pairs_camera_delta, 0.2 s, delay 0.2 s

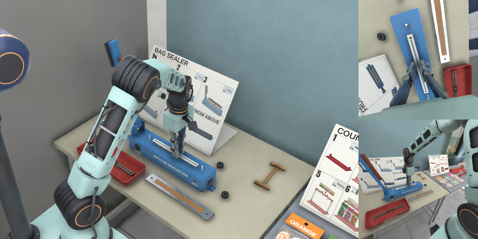R -5 109 1559, -2 79 62, -64 46 -61, 15. Base. Camera 1143, 1 -78 -62

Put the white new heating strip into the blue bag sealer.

position x=+0 y=+3 z=+2 rotation rx=+0.1 ry=+0.1 rz=+0.0 grip=-7
